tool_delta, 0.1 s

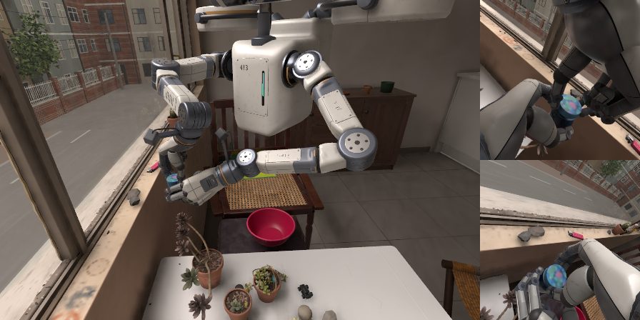R -193 348 598, -1 100 1, -73 -1 69, 35, tips 16 20 125, 25 71 126, 6 70 125, -10 43 56, -22 42 51. L -192 384 596, -74 48 48, 55 0 84, 38, tips 16 -20 124, 24 -72 125, 7 -74 125, -10 -43 56, -22 -42 51. Camera 618, -1 45 89, 100 3 0

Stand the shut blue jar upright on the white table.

R500501500500500501504t499498499i500503500m500504500r500500500l501499500 L501500500501500500485t504475494i497515496m500516494r500500500l500500500
